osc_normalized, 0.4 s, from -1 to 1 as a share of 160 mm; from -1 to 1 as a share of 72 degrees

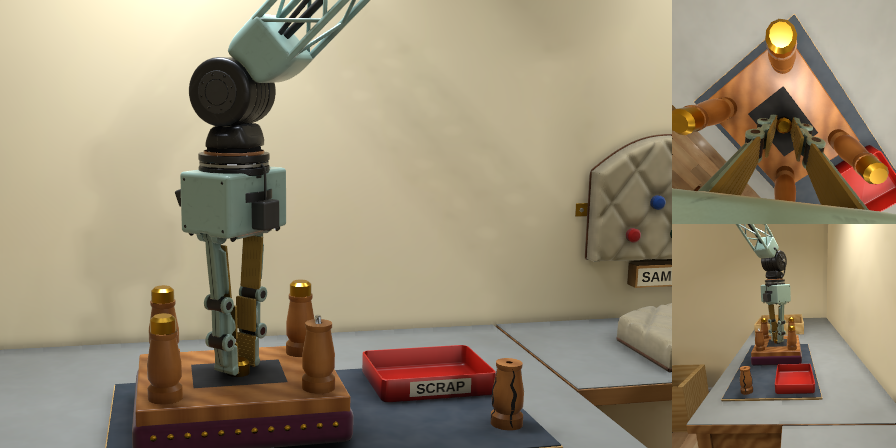R 824 -465 902, 0 0 -100, -70 -71 0, 30. Base. Camera 896 626 1268, -18 -97 -18, -98 18 1

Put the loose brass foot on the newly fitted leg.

[-0.011, 0.011, 0.104, 0.000, 0.000, 0.004, 1.00, 0.000, 0.000, 0.000]
